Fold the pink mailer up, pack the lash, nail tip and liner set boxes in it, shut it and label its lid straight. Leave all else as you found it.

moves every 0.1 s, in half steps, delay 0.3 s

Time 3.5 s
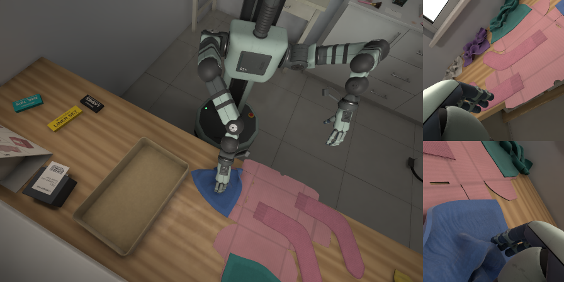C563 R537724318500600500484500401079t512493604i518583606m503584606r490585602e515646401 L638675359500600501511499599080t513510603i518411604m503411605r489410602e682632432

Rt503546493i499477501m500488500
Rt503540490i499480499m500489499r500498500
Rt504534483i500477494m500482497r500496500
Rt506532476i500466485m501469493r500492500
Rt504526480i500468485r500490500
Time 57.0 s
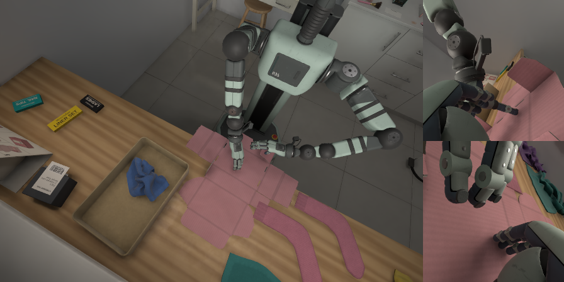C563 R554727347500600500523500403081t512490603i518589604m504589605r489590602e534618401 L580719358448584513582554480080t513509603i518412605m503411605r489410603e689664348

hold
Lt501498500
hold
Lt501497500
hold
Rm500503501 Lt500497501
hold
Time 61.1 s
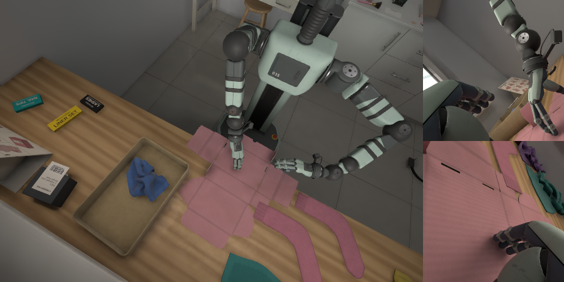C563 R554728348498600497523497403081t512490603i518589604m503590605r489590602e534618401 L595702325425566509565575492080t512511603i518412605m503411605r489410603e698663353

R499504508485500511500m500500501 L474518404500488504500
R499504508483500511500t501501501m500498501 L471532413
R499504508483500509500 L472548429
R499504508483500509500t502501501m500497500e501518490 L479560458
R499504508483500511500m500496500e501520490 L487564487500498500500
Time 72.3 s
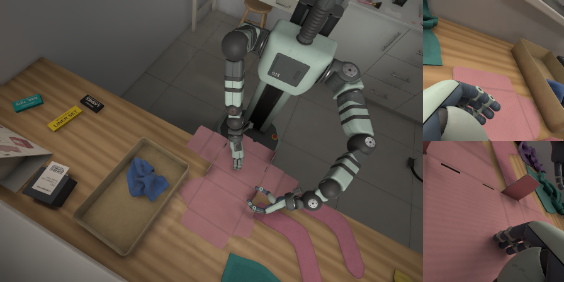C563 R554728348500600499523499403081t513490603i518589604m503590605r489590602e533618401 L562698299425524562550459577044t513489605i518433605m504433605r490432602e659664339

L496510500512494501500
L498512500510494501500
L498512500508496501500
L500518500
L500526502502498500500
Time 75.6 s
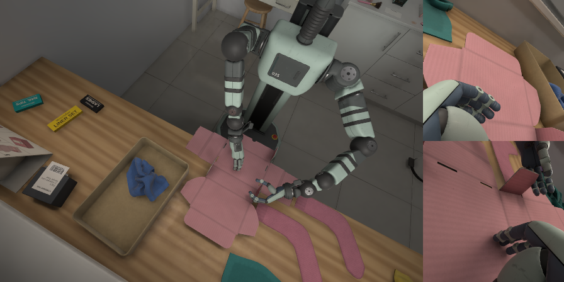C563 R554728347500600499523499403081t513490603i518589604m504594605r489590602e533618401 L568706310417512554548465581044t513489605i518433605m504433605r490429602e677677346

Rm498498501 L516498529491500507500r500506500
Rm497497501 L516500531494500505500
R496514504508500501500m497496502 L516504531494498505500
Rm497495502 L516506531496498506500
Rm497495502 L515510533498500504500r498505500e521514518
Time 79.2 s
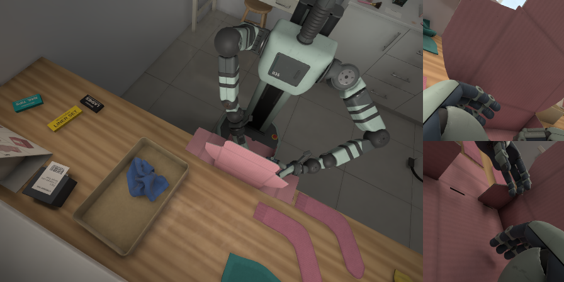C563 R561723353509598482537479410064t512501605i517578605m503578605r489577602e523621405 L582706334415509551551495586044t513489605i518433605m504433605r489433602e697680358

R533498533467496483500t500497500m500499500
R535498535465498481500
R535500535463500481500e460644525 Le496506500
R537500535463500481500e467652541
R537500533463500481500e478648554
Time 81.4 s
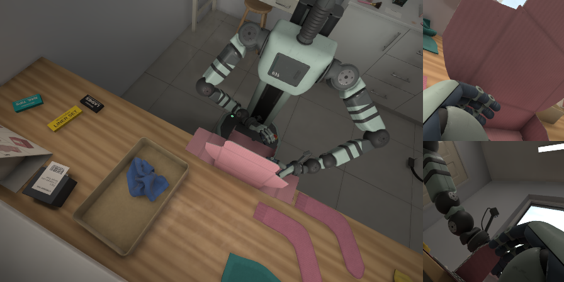C563 R596725370548537421519407468058t512504605i517575605m503575605r489575602e515702428 L582706334415509551551495586044t513489605i518433605m504433605r490433602e697680358

hold
R497500484e498500504 Lr495494500
R494498469t500498500i500502500m500502500r500503500e498500506
R494492469t500497500i500503500m500503500e496496500 Lr495494500
R498488480t500498500i500502500m500502500
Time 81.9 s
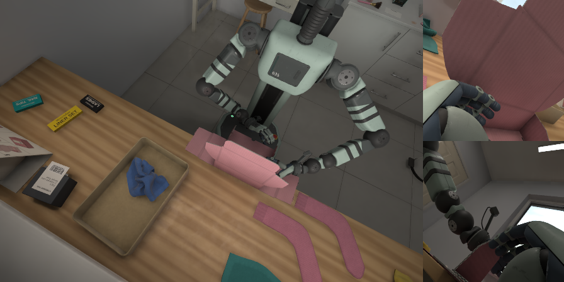C563 R596726368548537421519407468058t512504605i517575605m503575605r489575602e515702428 L582706334415509551551495586044t513489605i518433605m504433605r490433602e697680358

R499482490t500496500i500504500m500504500r500503500
R498476496i500503500m500503500r500503500 L502518500
R498474496502500500500t500498500 Lr495497500
R500474496502500502500t499498500i500502500m500502500r500503500
R498474494502500502500t499499500i500502500m500502500
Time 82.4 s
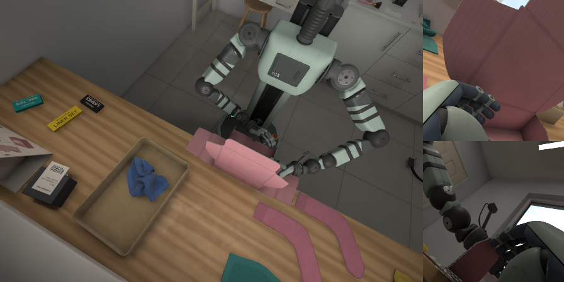C563 R595722364548537421519407468069t513498604i518579606m503579605r489579602e513700428 L582707334415509551551495586044t513489605i518433605m504433605r489430602e697680358

R498476494 Lr496499500
R497474492502500500500t498503501 Lr496500500
R495476490502500502500t498503501i500502500m500503500r500502500 Lr496501500
R495476486502500502500 Lr495502501
R493478483502500502500t496505502i500502500r500503500 Lr495503501
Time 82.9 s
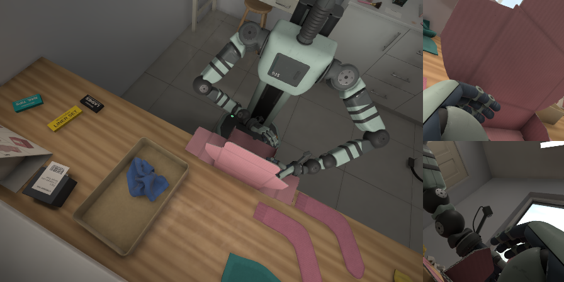C563 R595716362548540422520408466077t514492603i518582605m503581605r489582602e511696426 L582706334415509551551496586044t513489605i518433605m504433605r490428602e697680358

R491478481502500502500i500502500m500502500r500503500 Lr495504501
R492480479t494508502i500502500m500502500
R492482475502500502500t493509502 Lr496504500
R490486475t493506501i500502499m500503500r500502500
R490488475502500502500t494505501 Lr496502499
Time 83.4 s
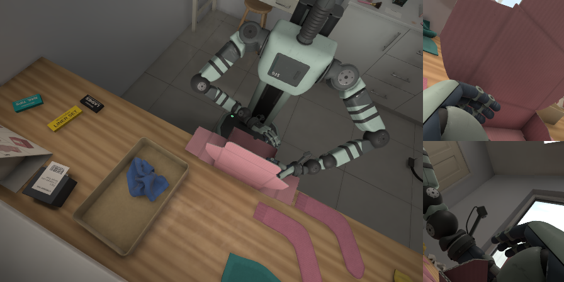C563 R594711359547543423521410463081t516490603i518585605m503585605r489586602e508690423 L582707333415509551551496586044t513489605i518433605m504433605r489431603e697680358

R490492475
R488494475502500502500t495502500i500504499m500503500r501503500
R488496473t495501500
R488496473502500502500
R490498475t495501499 Lr496500500
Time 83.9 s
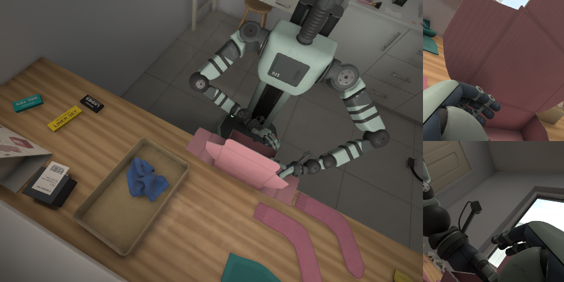C563 R591708353547545424522411461081t513492604i518585606m503588605r489588602e507685421 L582707334415509551551495586044t513489605i518433605m504433605r489433602e697680358

R491500481500500502500t495501500
hold
Lr497501500
hold
L502518504506500498500
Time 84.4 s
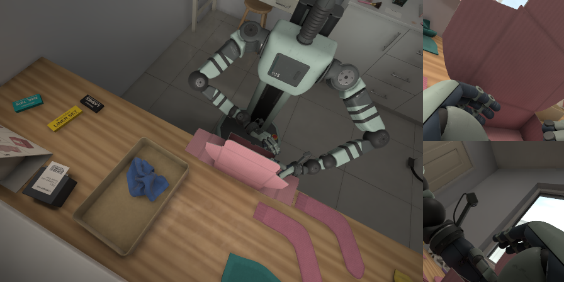C563 R590707349546547425523412459081t513490603i518588605m503590605r490590602e506682419 L582707333415509551551495586044t513489605i518433605m504433605r489432602e697680358

L502520506500500502500r497501501
L503522508492500505500
Rt495501499 L503524508485500509500
L503524508483500509500
L503524508485500509500
L501522508485500509500r497503500
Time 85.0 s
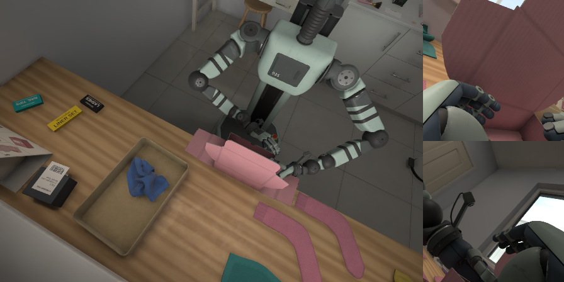C563 R590707349546547425523412459081t513490603i518588605m503590605r490590602e506682419 L582708334414509550551504586044t513489605i518433605m504433605r489431602e696682359

Rt494501500 L501522508483500509500
Rt494502500 L501520508485500509500
L501520508494500505500
R498502504t500508503i500498501m500498500r500498500 Lt495503499
R500504520t502510502i500495501m500495500r500495500e495510514 Lt493504499r499503499
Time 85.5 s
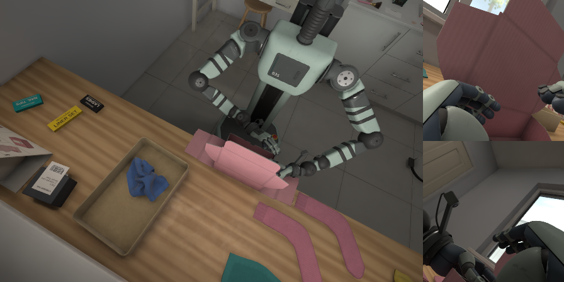C563 R590707348546547425523412459081t511490603i518588605m503590605r490590602e506682419 L583710335413510548549526583042t516487605i518433605m504433605r488431603e694686359

R499506538i500492501m500491500r500492500e490514523 Lt492506499
R478512550500500502500t502505500i500490500m500489500r500490500e481508537 Lt491507499
R454520552500502502500t501503500i500496500m500489500r500490500 Lt490507499r500501500
R435528557502502500500t501503500i500497500m500495500r500496500 Lt489506499
R425532560502502500500t500504500i500497500m500496500r500496500
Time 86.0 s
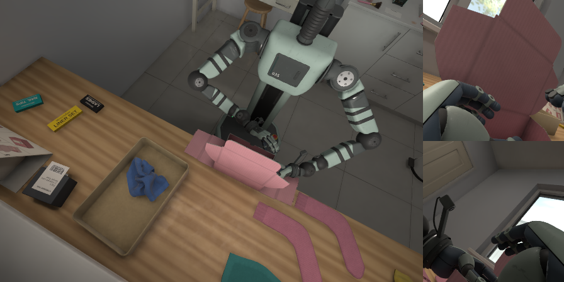C563 R589708354546547425524412460071t512499605i518581606m503583605r490584602e504684424 L583710335413510548549529582041t517486604i518433605m504433605r488433602e694686359

R421532560t500504500i500497500m500499500 Lt489505499r499500500
R421532560502502500500t501519499i500489500m500494499 Lt489505499
R421532560t500501500i500499500m500499500 Lt489505499r499499501
R421532560502502502500t500509500i500495500m500497500 Lt489505499
R421534558t500491500i500504500m500502501e482482573 Lt489505499r499499501
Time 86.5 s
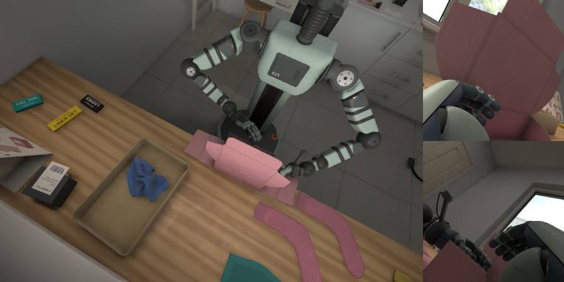C563 R570715370544548424524412458059t512504605i518575606m503575605r490576602e494680443 L583710335413510548549529582043t515488604i518433605m504433605r490433602e694686359

R421536556502502500500m500502500e488486569
R422540552
R422542548500502500500 Lt490504499
R420548542 Lr498500499
R419550538500502500500e510522531
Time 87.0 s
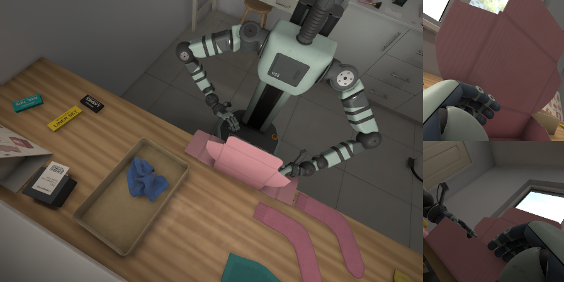C563 R549725385542550424523413456055t513506605i518573606m503574605r490575602e489676461 L582709335413510548549529582044t513490604i518433605m504433605r490432603e694686359

R419550538500504500500e515532537
R421550536e521540538 Lr497499500
R429544528e524542530 Lt490504499
R439538515500502502500e524542520
R453524490e520534506 Lt491504499
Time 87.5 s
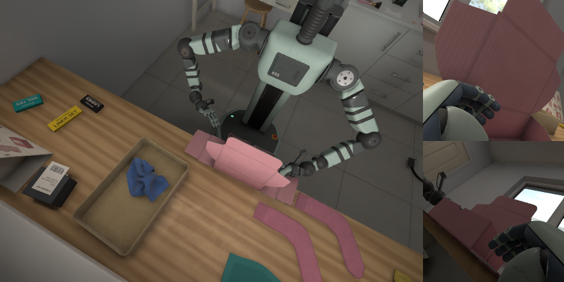C563 R527738397541550423522413456058t513504605i518574606m503575605r490575602e493683470 L582710335413510548549529582044t512489605i518433605m504433605r490432602e694686359

R465512467502502500500e513522493
R474504454e507516487
R482500454e505512486
R490498471
R497498490 Lt492504498
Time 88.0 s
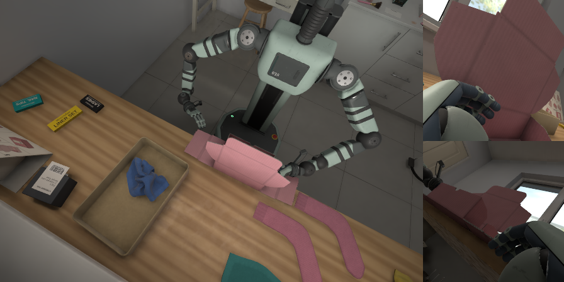C563 R512745395540550423522413455058t513504605i518574606m503575605r490575602e497691470 L582709335413510548549529582044t512489605i518433605m504433605r489432602e694686359

L504520502
Lr499500500
hold
hold
Lt492506498r499500501
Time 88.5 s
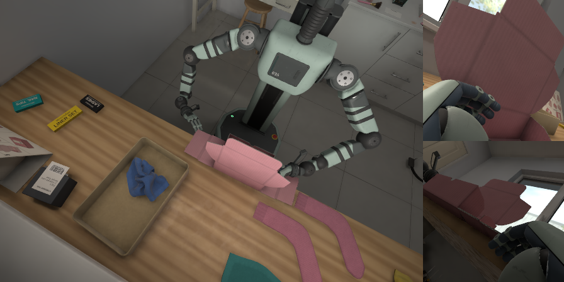C563 R510745390540550423522413455058t513504605i518574606m503575605r490575602e498692469 L582709335413510548549529582042t512488604i518433605m504433605r489432602e694686359

R502498500
Lt492506499
Lr498501500
Lt492506499
Lt492506499
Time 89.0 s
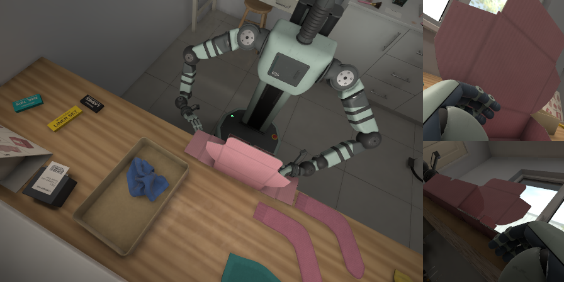C563 R511744390540550423522413455058t513504605i518574606m503575605r490575602e497692469 L582709335413510548549529582043t512489604i518433605m504433605r490431603e694686359

R500490498 L504520500504500498500
R496474496500498500500 L502520500506500496500
R495464494500496500500 L502520498508500497500t493505499
R495460494500496500500 L502520498510502497500r497500499
R496466496500496502500 L502520498
hold
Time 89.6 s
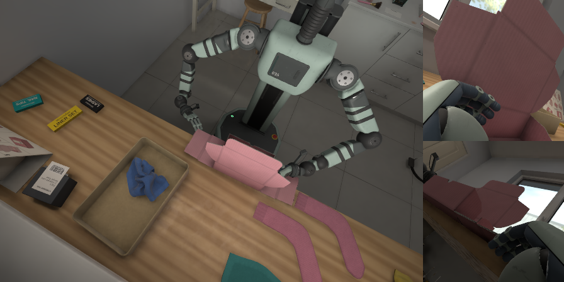C563 R510740389541550424523413455058t513504605i518574606m503575605r490575602e495688470 L582709335413510548549527583044t512490604i518433605m504433605r490432603e694686359

L504520502504500498500r498500500
hold
hold
Rr499500500
R502488498504496500500 Lr499500500
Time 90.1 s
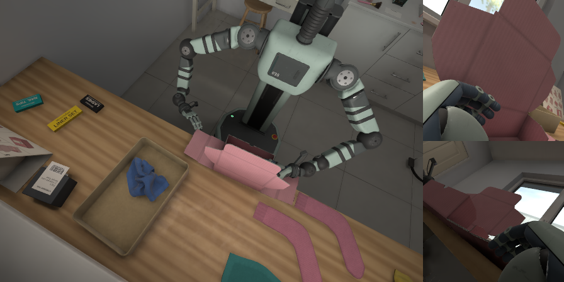C563 R509736389541550424524414456058t513504605i518574606m503575605r490575602e493684471 L582709334413510549550524583044t513490604i518433605m504433605r489432602e694685359

R500468496508488503500 Lt493504499
R502452494509482507500r500501499
R507450493507476507500
R509450491507472507500 Lr499500501
R511452487507472507500r501502500
R515452485507470507500r501503500
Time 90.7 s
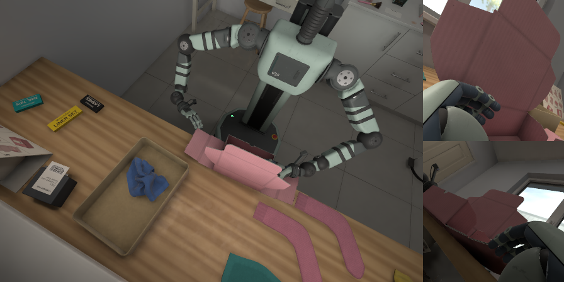C563 R509729388547555431531417454058t513504605i518574606m503575605r489574602e490674472 L582709334413510549550524583044t513489604i518433605m504433605r489432602e694685359

R517456483505468506500
R522458480504468504500
R526462478504468504500 Lr498501500
R526464476504468504500r500502501e493486467
R528464474504470504500r500501501e497488462
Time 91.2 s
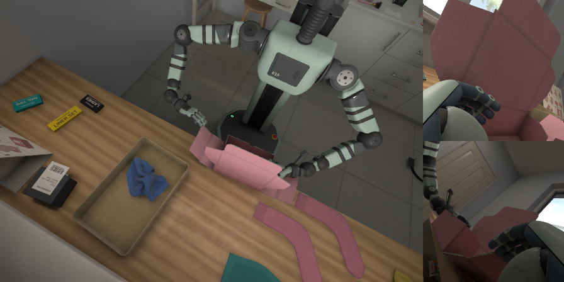C563 R513717386560561449547421460058t513504605i518574606m503575605r490575602e487665469 L582710334413510549550524583044t513489604i518433605m504433605r490431603e694685359

R530468472504472504500 Lt492504499r498501499
R531472468502476506500
R531478464502480506500
R531480462502482506500
R533482463504486506500r499500500 Lt492504500r499500500
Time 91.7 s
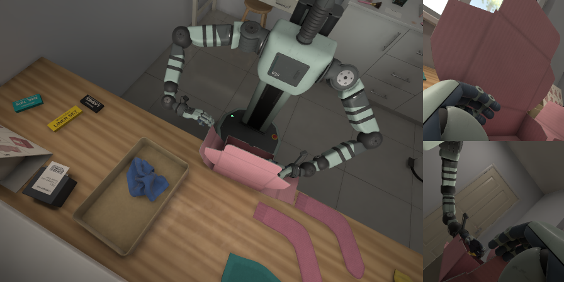C563 R520708380570565469559424473058t513504605i518574606m503575605r490576603e486661458 L582710334413510549550524583044t513489604i518433605m504433605r489432602e694685359

R533486463504492506500
R533490465503498508500
R533492465501502508500
R535496465501504508500 Lt493503498r499501501
R539506469503508510500r500500499
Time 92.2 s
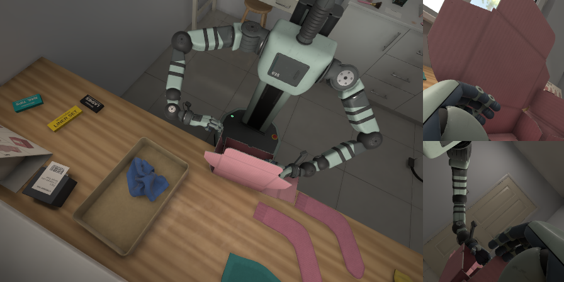C563 R529703370569569479566428479058t513504605i518574606m503575605r489575602e487657446 L582710334413510549550524583044t513489605i518433605m504433605r490432602e694685359

R540514473505510512500
R538516475505510514500
R536524477507508517500
R530534480508506521500m500502501r500501501 Lt492504499
R523540486510506523500t500502500i500499500m500497501r500496501 Lr498503500
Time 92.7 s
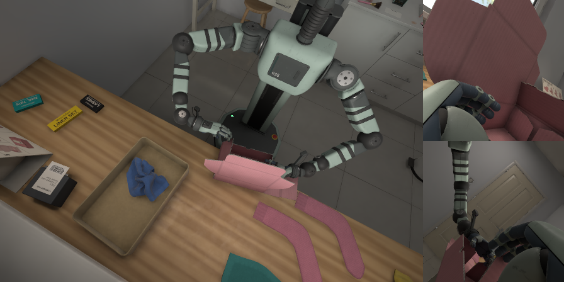C563 R538705362561576478571435473057t513504605i518574606m503573605r489575602e489653440 L582710334413510549550524583043t513488604i518433605m504433605r490431602e694685359

R517540489510506525500t500504500i500497500
R509540493512504529500
R502538496515502533500t500504500i500497500m499499500 Lt493504499
R498534498515500533500t500504500i500497500m499498500r501500500 Lr499503500
R498528500514500529500i500497500r500501500e516476473
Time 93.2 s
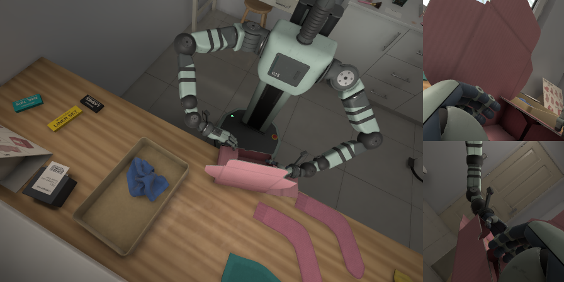C563 R543714358543588481581453464053t513506605i518573606m504570606r489572602e491647432 L583710334413510549550524583043t512489604i518433605m504433605r489431602e694685359

R498522502514500527500t500503500i500499500m500499500r500499500 Lr499504500
R498518502514500527500t500507499i499497499m500498500r500499500
R500516502512502525500i499497499m500497500
R500516504512502523500t500506499i499496499m500496500r500499500 Lt494504500
R498518504512500519500t500505500i499497500m500495501
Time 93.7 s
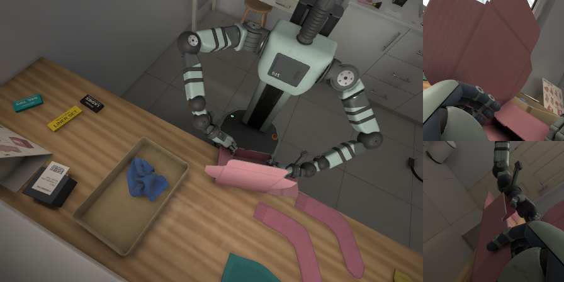C563 R542720358518598492590480461045t513510605i518569606m503567605r489572602e496639425 L583710334413510549550524583044t512489604i518433605m504433605r489432602e694685359

R496520504513500517500t500504500i500497500m501494501r500499500 L498520506t494503500
R494518505511502517500t500505500i500497500m501494501r500499500
R491518507509502515500t500505499i499496500m501493501r500499500
R489518509509502511500t500506499i499496500m501492501r500498500 Lt493501499
R487518509509502509500t500506498i499495499m501491500 Lt498496499i500503500m500501500r500501500
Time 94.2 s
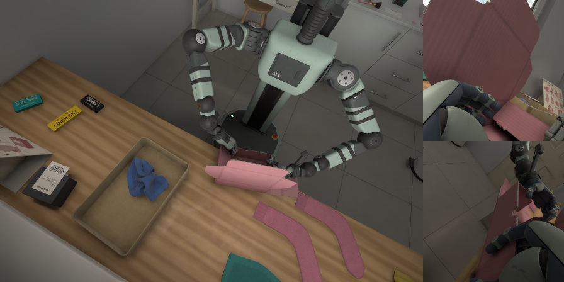C563 R542722358501600498592498460033t513519604i518564605m502566604r490570602e501634420 L583710334413510549550524583045t513491605i518433605m504433605r489432602e694685359

R485516511t500507499i499495499m501490500r500498500 Lt500487498i500507499m500504499r500500499
R483516511t500506498i499495499m501489499r500498500 Lt500482497i500510499m500505499
R483514511t500506499i499496500r500498500 Lt498488498i500505499m500503499r499501500
R481512511t500505499i499496500m502487499r500498500 Lt497497500i500499500m500499500
R485510511t500505499i500496499m502487498r500497500 Lt496505501i500496501
